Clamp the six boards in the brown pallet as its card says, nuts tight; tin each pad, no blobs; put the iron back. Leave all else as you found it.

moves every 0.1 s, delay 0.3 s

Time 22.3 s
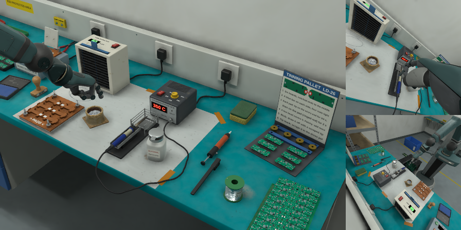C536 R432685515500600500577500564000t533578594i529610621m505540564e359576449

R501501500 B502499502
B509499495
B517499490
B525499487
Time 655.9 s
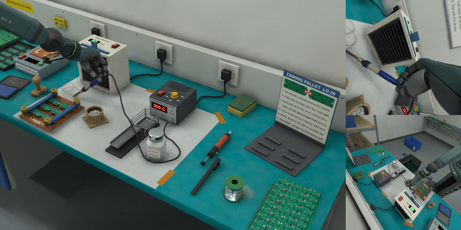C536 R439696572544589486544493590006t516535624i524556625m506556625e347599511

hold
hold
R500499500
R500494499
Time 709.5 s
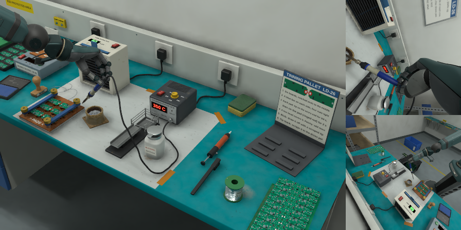C536 R453671530555580476558484580006t515535624i524556625m506556625e340584491

R503503500500500499500
R499500500
hold
hold
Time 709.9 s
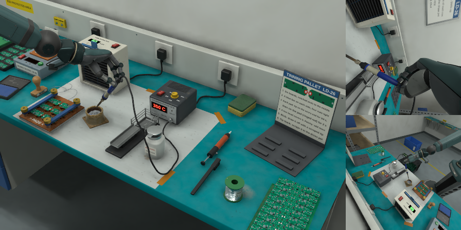C536 R458674531558578476557482580006t515535624i524556625m506556625e344588493

R498507503
R496513505500499500500
R495515506500499500500
R495514505500499500500
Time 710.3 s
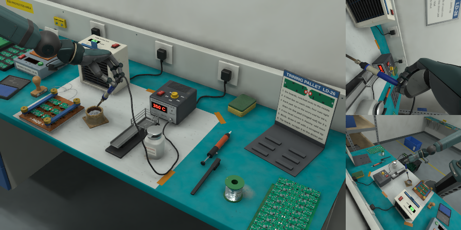C536 R457675531558578477557482580006t515535624i524556625m506556625e345588493

R495511505500499500500
R496508504
R496504501
R496502499
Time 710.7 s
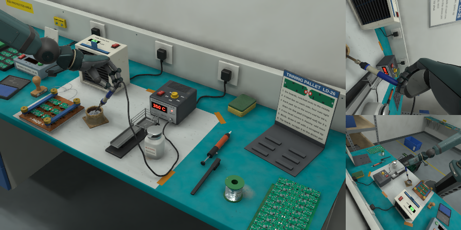C536 R456681534558578478555482581006t515535624i524556625m506556625e346590494

R500500502
R504499505500499500500
hold
R499500499500500500500t503516494i497490496
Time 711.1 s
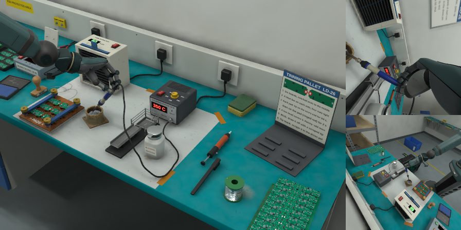C536 R454683534559578478555482582006t515535624i524556625m506556625e346590495

R496500496
R496500496
R501500500
R505500505
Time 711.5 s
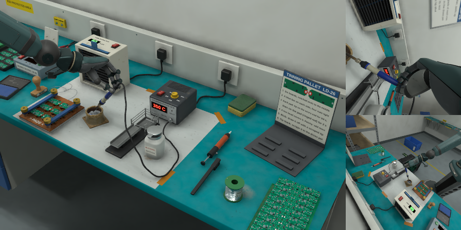C536 R455683534559578478555482582006t515535624i523556625m506556625e346590495

R503500504
R499500499
R496499496
R496500495
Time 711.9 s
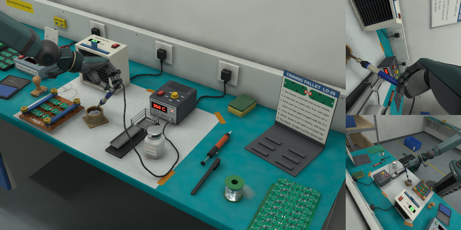C536 R455683535559578478555482582006t515535624i523556625m506556625e347590495

R500500500
R504499505
hold
R501499500
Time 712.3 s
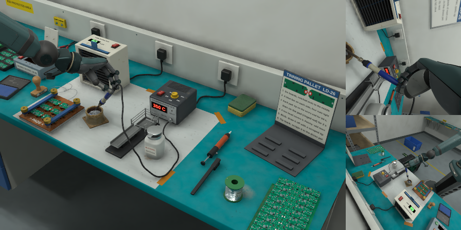C536 R454683534559578478555482582006t516535624i523557625m506556625e346590495

R501493495500501500500
R503487493
R504483492500501500500
R505483493500501500500
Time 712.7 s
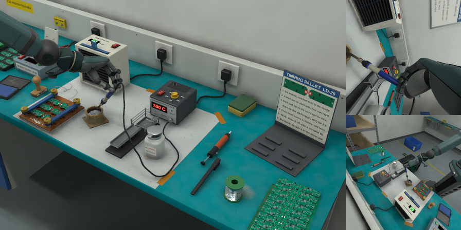C536 R456681534558578478555482582006t516535624i523557625m506556625e346590495

R503490496500501500500
R502496498
hold
hold
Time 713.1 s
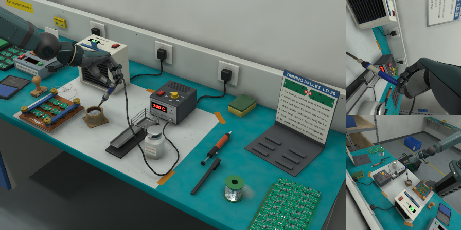C536 R457675532558578477556482581006t516535624i523557625m506556625e344588493

hold
R488502502501500503500
R476504503502501506500t502515495i499490496m500494497
R464507502504502510500
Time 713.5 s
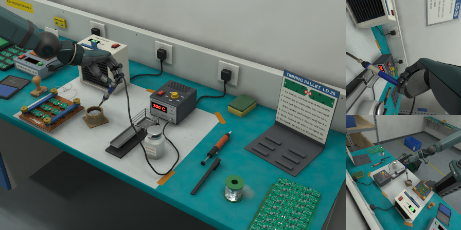C536 R457675531558578477556482581006t516535624i523557625m506556625e344588493

R457512502504504513500
R453516502504504515500
R454516502504505515500
R460517502503504513500
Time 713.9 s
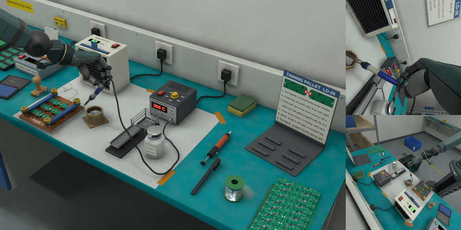C536 R443679532546586479561486578006t516535624i524556625m507556625e338583492

R469518503502503510500
R480519503501501506500
R489518502500500503500
R495512502
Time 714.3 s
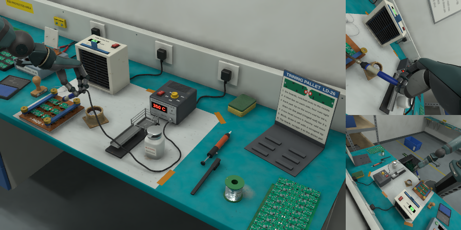C536 R425687533528594481567495574006t516535624i524556625m507556625e333580492

hold
hold
hold
R502502504500499500500
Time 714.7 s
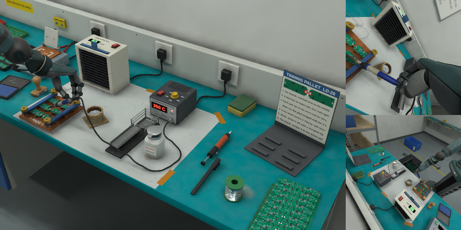C536 R422692534526595481568497574006t516535624i524556625m507556625e334581493

R504504508
R503504507
hold
R500499500
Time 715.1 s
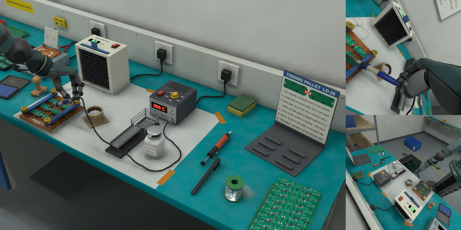C536 R422693535526595481567497574006t516535624i524556625m507556625e335582494

hold
hold
hold
hold
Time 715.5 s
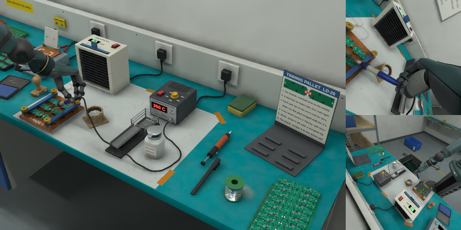C536 R423693536526595481567497574006t516535624i524556625m507556625e336582494

hold
R500502501
R500503502
R501504501
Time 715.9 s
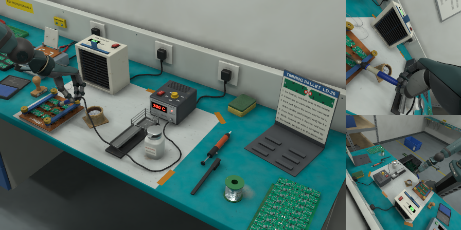C536 R423693536526595481567497574006t516535624i524556625m507556625e336582494

R501503499
hold
R500500500
R500500500
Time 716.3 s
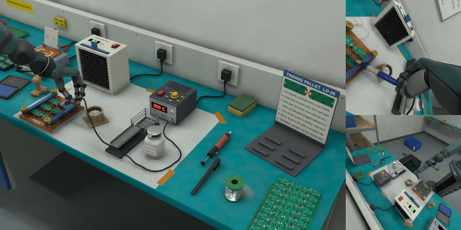C536 R423695536526595481567497574006t516535624i524556625m507556625e337583495

hold
hold
hold
hold
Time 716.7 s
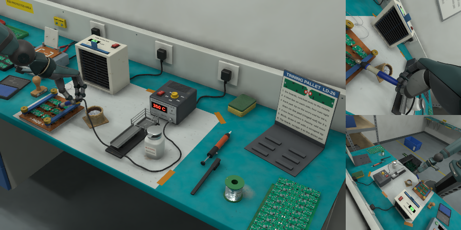C536 R423695536526595481567497574006t516535624i524556625m507556625e337583495

hold
hold
hold
hold
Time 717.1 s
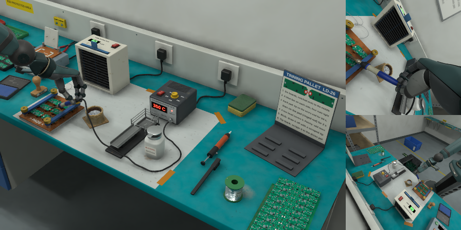C536 R423695536526595481567497574006t516535624i524556625m507556625e337583495

hold
hold
hold
R500494497
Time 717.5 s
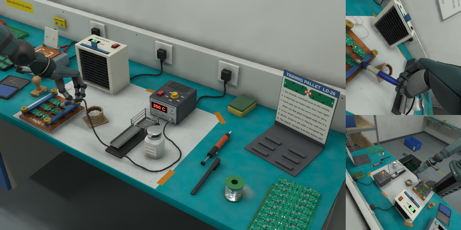C536 R423695536526595481567497574006t516535624i524556625m507556625e337583495

R500488493500501500500
R500486488500502500500
R501488486500503500500
R501493491
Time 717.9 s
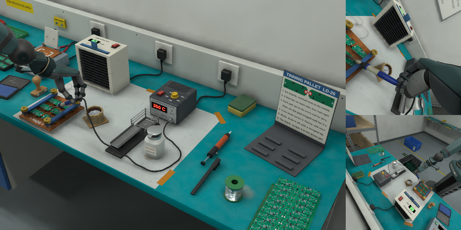C536 R423693535526595481567497574006t516535624i524556625m507556625e335582494

hold
hold
hold
hold
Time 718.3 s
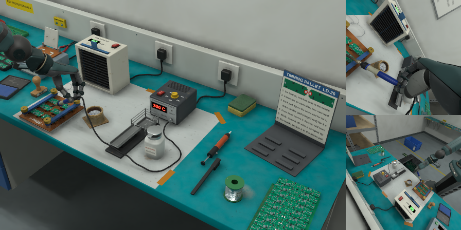C536 R424689531525595480569497572006t516535624i524556625m507556625e333580492

hold
R500500500t503515495i497491497m499493497
R501499499
R506491497500501500500
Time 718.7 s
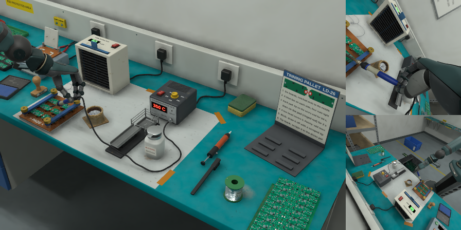C536 R424689531525595480569497572006t516535624i524556625m507556625e333580492

R513482495501503501500
R518482489503507503500
R519488482504511504500
R517498479505513505500
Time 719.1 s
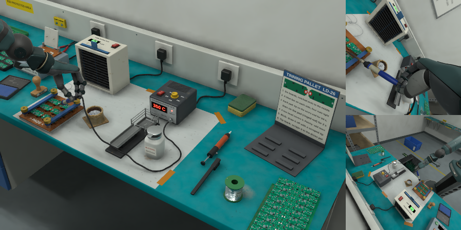C536 R426686530525595480571497571006t517535624i523557626m507555625e333579491

R512507479506513506500
R510511480506513506500
R510511480506513505500
R509511480506513505500
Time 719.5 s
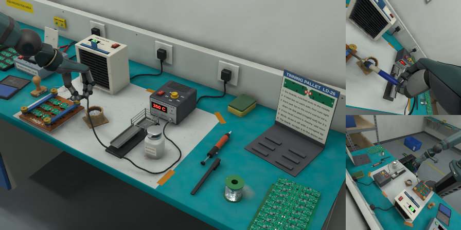C536 R433684522514598483583498556006t517535624i523557626m507555625e336581488

R508512480506513505500
R508511482506513505500
R507511483506513505500
R506511484506513505500t501515495i499490496m499495497
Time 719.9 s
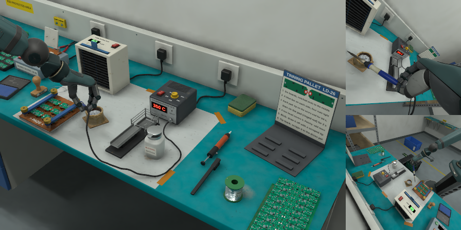C536 R437690514503599490592501538006t517535624i523557626m507555625e341584486

R506511486506513505500
R505511487506513505500
R504511487506513505500
R504511488506513505500
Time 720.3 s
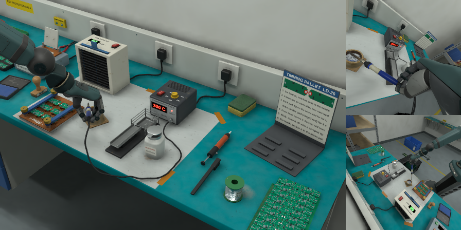C536 R439695508494600500598506519006t516535624i524557626m506555624e346587485

R504511489506513505500
R504510492506513505500
R504509494506513505500
R504509494506513505500
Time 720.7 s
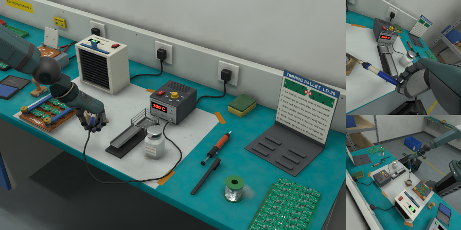C536 R441700503487599510599513500006t516535624i524557626m506556624e350590483

R504509495505513505500
R504508496505513505500
R504507498505514505500
R504507499505514505500
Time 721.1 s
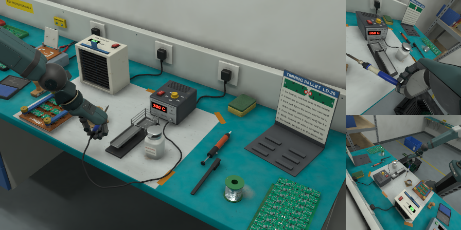C536 R442704501483596522596522481006t516535624i524557626m506556624e354594482

R505505501505514505500
R506504502505514505500
R506504503505513505500
R508503504504513505500
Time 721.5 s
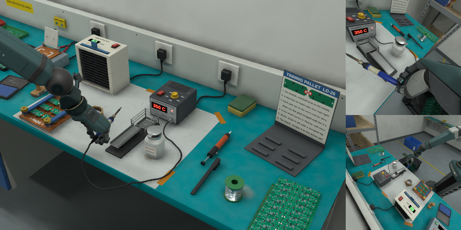C536 R444706501481592533588531464006t516535624i524557626m506556624e357597482

R511503504504513505500
R517501501503510503500t500515495m500495498
R521498499501505501500
R514498498500502500500
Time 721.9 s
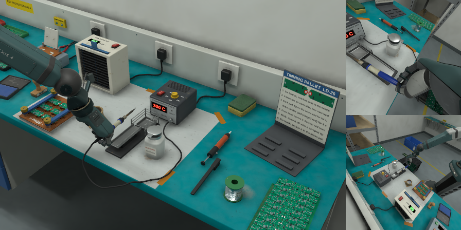C536 R448708503481588543576541450006t516535624i524557626m506556624e360602483

R505499499
hold
R500500500500500500500
hold
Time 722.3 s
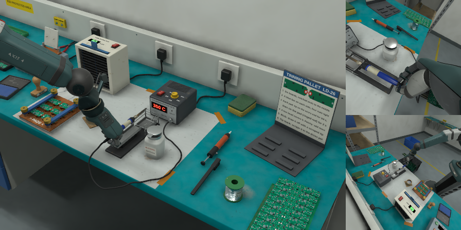C536 R454708503482588545573542446006t515535624i524556625m507556625e363606482

hold
hold
hold
hold
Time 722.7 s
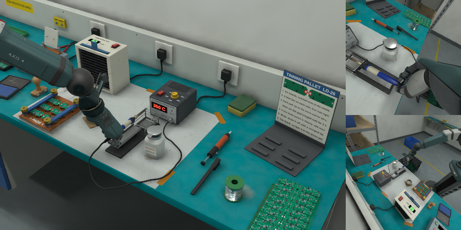C536 R454708503482587545573542446006t515535624i524556625m507556625e363606482

hold
hold
hold
hold
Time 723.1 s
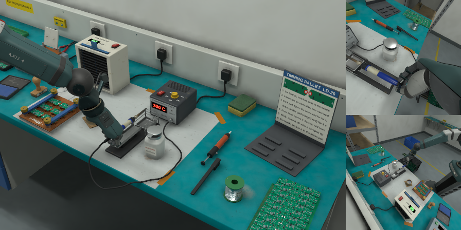C536 R454708503482588545573542446006t515535624i524556625m507556625e363606482

hold
Rt502515495
hold
hold
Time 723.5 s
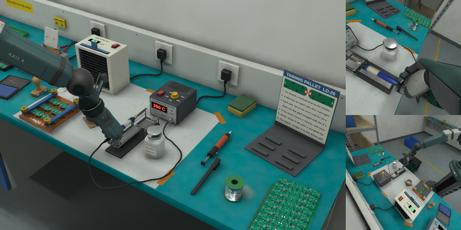C536 R454708503482588545573542446006t515535624i524556625m507556625e363606482

hold
hold
hold
hold
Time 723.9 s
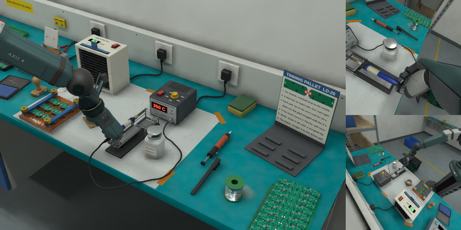C536 R454708503482588545573542446006t515535624i524557625m507556625e363606482

hold
hold
hold
hold
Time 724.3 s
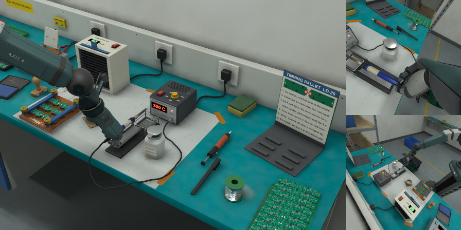C536 R454708503482588545573542446006t515535624i524557625m507556625e363606482

hold
hold
hold
hold
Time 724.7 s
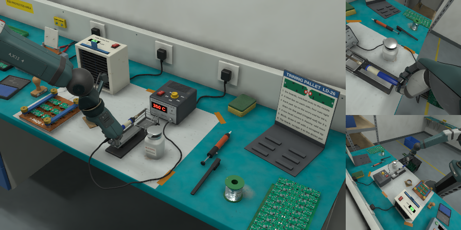C536 R454708503482588545573542446006t515535624i524557625m507556625e363606482

hold
hold
hold
hold
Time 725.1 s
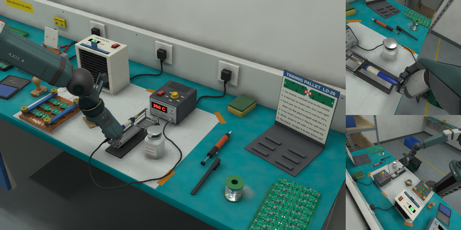C536 R454708503482588545573542446006t515535624i524557625m507556625e363606482

hold
hold
hold
R499507501501501498500
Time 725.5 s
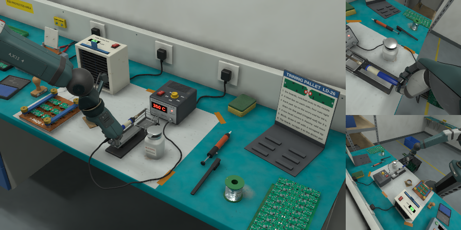C536 R454708503482588545573542446006t515535624i524557625m507556625e363606482

R497514502501501496500
R498514501501501495500
R499512501
R499510500
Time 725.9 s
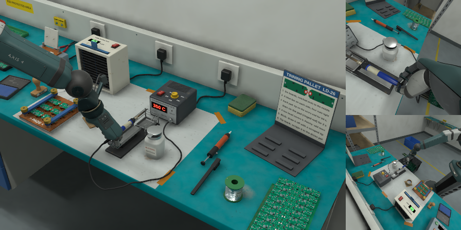C536 R453711503485588546574541446006t515535624i524557625m507556625e363606483

R500508500500500499500
R500507500
R499507500t502512496i498493497m499496498
R500505500t501504499i499498499m500498499
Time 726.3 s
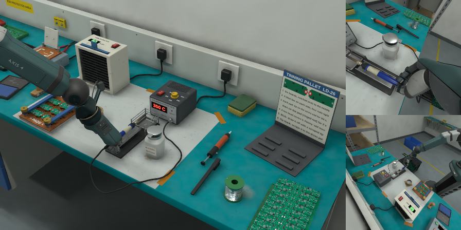C536 R453715503488588546575539446006t515535624i524557625m507556625e364607483

Rt500499500i500501500m500501500
Rt500497500i500503500m500503500
Rt500495500i500505500m500505500
Rt500491500i500511500m500511500
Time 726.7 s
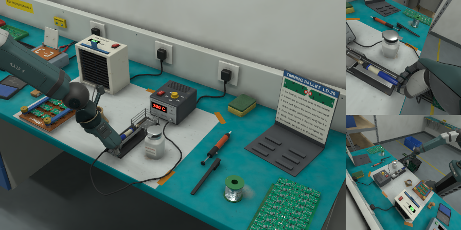C536 R453717503488588546575539446008t516534624i524558626m507556625e365608483

Rt500494500i500508500m500509500
hold
hold
hold
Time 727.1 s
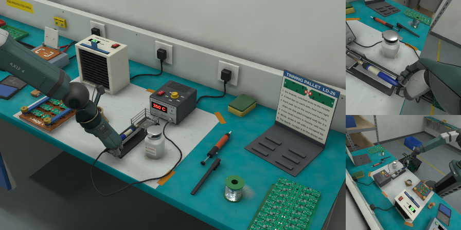C536 R453717503488588547575539446025t515527624i524567626m507566625e365608483

hold
hold
R500499500
R500494496500501500500
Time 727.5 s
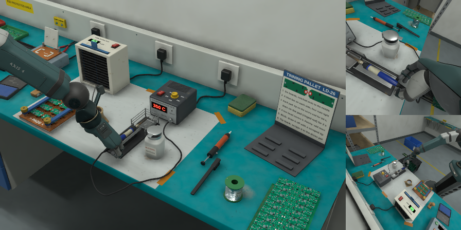C536 R453717503488588547575539446027t515526624i524568626m507568625e365608483

R499488491500502500500
R499485489500502500500
R499484489
R497479489500502500500
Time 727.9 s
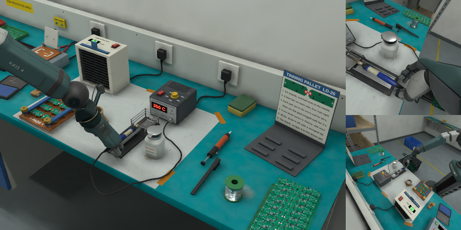C536 R453715502489588547574538445027t515526624i524568626m507568625e364606482

R495475489
R493469489500502501500
R492467488500502501500
R493472490
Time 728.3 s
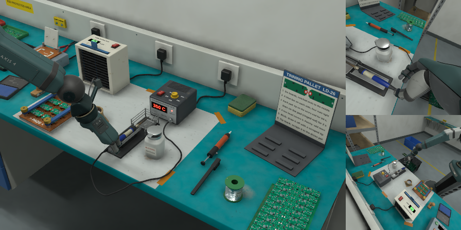C536 R452706497491588547573538443027t515526624i524568626m507568625e360601480

R495481493500501500500
R498490497
hold
hold
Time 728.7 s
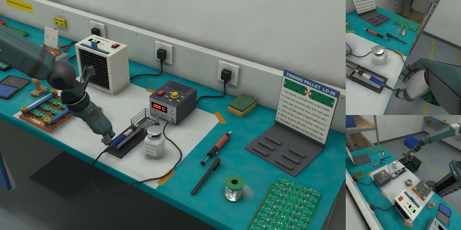C536 R449694493492588547571539441027t515526624i524568626m507568625e354594477

hold
hold
hold
hold
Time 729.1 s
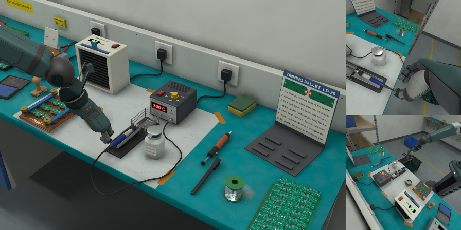C536 R449693492491588547571539441027t515526624i524568626m507568625e354593477

hold
hold
hold
hold
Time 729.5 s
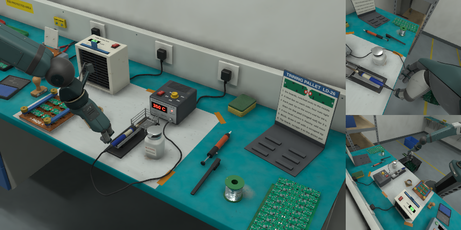C536 R449693492491588547571539441027t515526624i524568626m507568625e354593477

hold
hold
hold
hold
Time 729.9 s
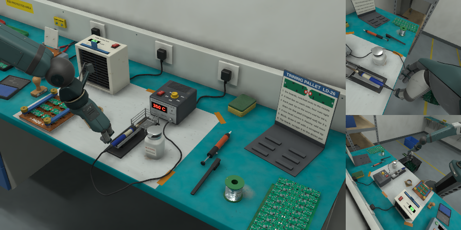C536 R449693492491588547571539441027t515526624i524568626m507568625e354593477

hold
hold
hold
hold
